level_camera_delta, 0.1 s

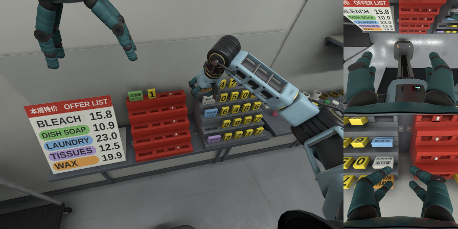R 121 399 475, -8 92 38, -98 0 -20, 35, tips 19 -26 131, 19 26 131, -19 27 131, -19 -26 132. L -140 131 265, 0 100 0, 98 0 20, 112, tips 19 66 131, 19 -66 131, -19 -66 131, -19 66 131. Base. Head -11 49. Camera 1451, 0 75 66, 100 0 0

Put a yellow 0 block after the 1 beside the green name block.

R569509506500500499501t500500500i500500500m500500500r500501500 L500500500500500500500 B500500500 E500499
